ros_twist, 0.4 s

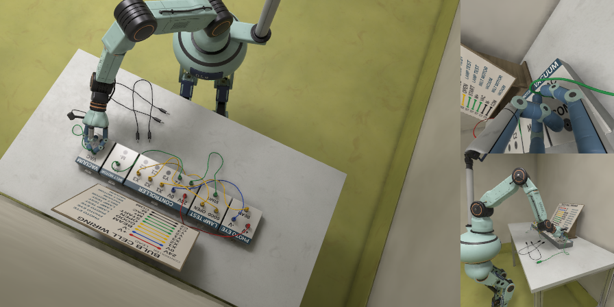R 484 -397 96, 87 -8 -48, -48 6 -87, 21, tips 0 28 99, 9 9 145, -12 7 147. Base. Camera 904 15 1531, -31 8 -95, -9 99 11

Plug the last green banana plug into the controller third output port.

twist: {linear: {x: 0.000, y: 0.000, z: 0.000}, angular: {x: 0.00, y: 0.00, z: 0.00}}
gripper: {position: 0.034}
thumb: {thumb_x: 0.000, thumb_y: 0.000, thumb_z: 0.004}
index: {index_x: 0.021, index_y: 0.002, index_z: 0.003}
middle: {middle_x: -0.016, middle_y: 0.008, middle_z: -0.001}
cmd_vel: {linear: {x: 0.000, y: 0.000}, angular: {z: 0.000}}
